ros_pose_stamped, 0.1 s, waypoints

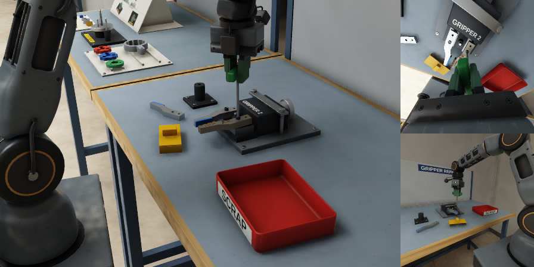R 485 161 159, 1 0 -100, 76 -65 1, 15. Base. Camera 177 -724 509, 22 86 -46, 96 -26 -3
pose: {position: {x: 0.4851, y: 0.1609, z: 0.1588}, orientation: {x: 0.909, y: 0.418, z: 0.007, w: 0.000}}
gripper: {position: 0.0152}
base: {forward: 0.0000, left: 0.0000, turn_left: 0.000}

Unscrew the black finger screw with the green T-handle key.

pose: {position: {x: 0.4866, y: 0.1598, z: 0.1577}, orientation: {x: 0.733, y: 0.680, z: 0.006, w: -0.002}}
gripper: {position: 0.0000}
